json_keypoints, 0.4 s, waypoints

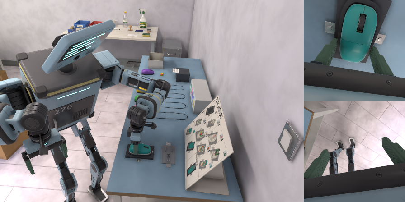R 464 -249 1052, 0 0 -100, 0 -100 0, 110. L 454 165 860, -1 -1 -100, 70 -71 0, 68. Base. Camera 1123 -361 1699, -61 57 -54, 66 75 3
{"right": {"points": [463.7, -249.1, 1171.6, 463.7, -184.1, 1051.6, 463.7, -314.1, 1051.6]}, "left": {"points": [454.4, 166.7, 980.2, 484.9, 134.1, 860.4, 422.7, 196.8, 860.1]}, "base": [0.0, 0.0, 0.000]}

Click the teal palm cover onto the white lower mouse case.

{"right": {"points": [463.5, -249.0, 1171.8, 463.6, -183.9, 1051.8, 463.6, -313.9, 1051.7]}, "left": {"points": [448.1, 159.9, 1050.0, 482.1, 124.7, 930.1, 413.5, 193.8, 930.0]}, "base": [0.1, 0.0, 0.000]}
